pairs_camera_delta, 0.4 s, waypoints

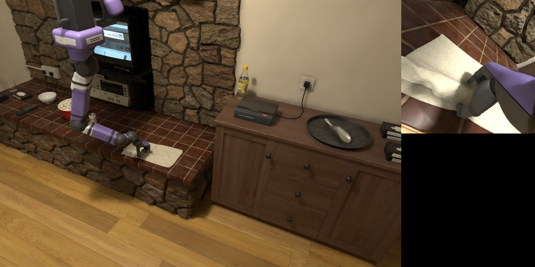R -406 138 1953, -4 84 54, 46 -46 76, 31, tips 15 13 122, 16 83 123, 7 35 84, -8 31 76, -18 32 69. Base. Camera 1241, 3 -83 -56

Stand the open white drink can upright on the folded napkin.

position x=-21 y=-40 z=-13 rotation rx=-0.2 ry=-0.1 rz=+0.2 grip=+12 thumb thumb_x=-1 thumb_y=-9 thumb_z=-1 index index_x=-1 index_y=+7 index_z=-1 middle middle_x=+0 middle_y=+0 middle_z=+2 ring ring_x=+0 ring_y=+1 ring_z=+2 little little_x=+1 little_y=+0 little_z=+1 | base forward=+0 left=+0 turn_left=+0.0
